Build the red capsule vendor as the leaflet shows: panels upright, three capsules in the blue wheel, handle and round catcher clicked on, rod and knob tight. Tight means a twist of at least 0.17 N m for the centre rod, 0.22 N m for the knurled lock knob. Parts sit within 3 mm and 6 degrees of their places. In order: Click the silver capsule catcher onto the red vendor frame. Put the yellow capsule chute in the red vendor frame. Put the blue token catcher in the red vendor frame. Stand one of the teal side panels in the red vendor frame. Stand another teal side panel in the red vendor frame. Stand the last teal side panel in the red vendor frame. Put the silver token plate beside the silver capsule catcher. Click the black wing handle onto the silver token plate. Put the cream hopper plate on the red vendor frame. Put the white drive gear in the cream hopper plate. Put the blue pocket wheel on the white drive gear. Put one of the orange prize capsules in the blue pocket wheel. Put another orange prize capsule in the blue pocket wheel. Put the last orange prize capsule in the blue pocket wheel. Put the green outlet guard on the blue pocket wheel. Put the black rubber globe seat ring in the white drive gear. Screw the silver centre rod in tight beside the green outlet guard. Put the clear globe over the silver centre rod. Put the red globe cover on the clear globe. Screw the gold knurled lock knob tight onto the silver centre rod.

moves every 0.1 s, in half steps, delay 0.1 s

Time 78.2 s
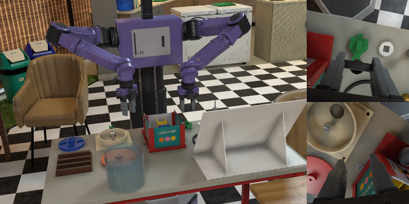C521 R462656628500600500569500572040e389561644 L530663651498599514598499519043e596564671

R446524493500552500500 L424496491446500491500e423470456
R446526493500552500500 L428496488446500491500e419472455
R444528491500552500500 L435496488446500491500
R446532491500550500500 L439496487446502491500
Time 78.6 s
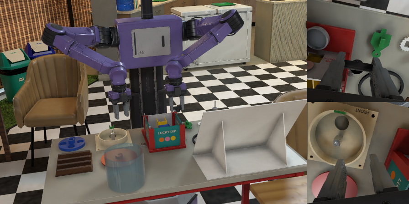C521 R454659627500600500585500553040e384563648 L520663650503599489598499519043e587560666

R446536491499550502500e468522524 L441496488446502491500
R454538493499544502500 L446498487446500491500
R464542496499534502500 L447498487446500491500
R476536496500520500500 L451498489450500492500e382512476
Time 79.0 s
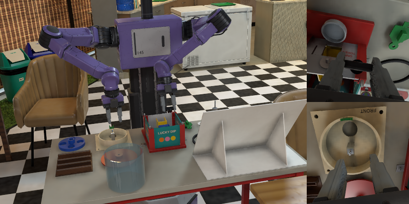C521 R446665626500600500596500528040e379566651 L511662648508592461598499519043e570558659

R488524499 L455498490456502494500e430558476
R496510499500504500500 L460500493460502495500e508642477
L463502492462502496500e565730497
R502500501 L470508490460500493500e576778532
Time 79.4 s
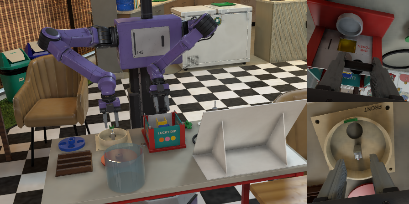C521 R443669626500600500598500519040e378568652 L503662646511579440598500518043e557566655

L478518488460498493500e555754557
L490534493469498491500e529690562
L494542498479498494500e511620551
L498534501e504564530
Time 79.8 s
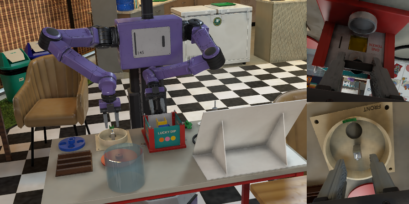C521 R443669626500600500598500519040e378568652 L498664644513566426598501518043e567604660

L502522501
hold
hold
hold
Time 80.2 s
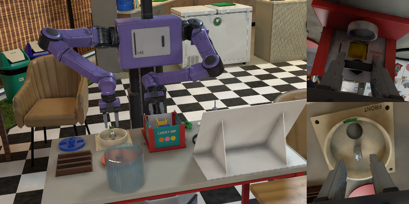C521 R443669626500600500598500519040e378568652 L498668644515562423598500519043e567612664

R500500500
R500506500 L501500498
R500522500 L503500490e505502504
R499542502 L503500482e509502505
R499562502 L504500478e512506508
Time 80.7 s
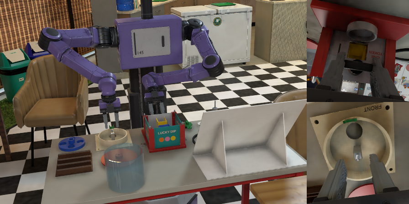C521 R443670626500600500598500519040e379568651 L498668644515562423598500519043e568612664

R502572501 L504500476e511504505
R500568500 L504500478
R502554501 L504500478
R500534500 L504500478
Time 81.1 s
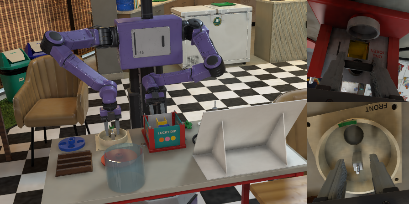C521 R443680626499600500598500519040e382572647 L499669641515562423598500519043e569613665

R500516500499500498460 L504500478
L504500476498500499500
L506500472
R501502498500500500500
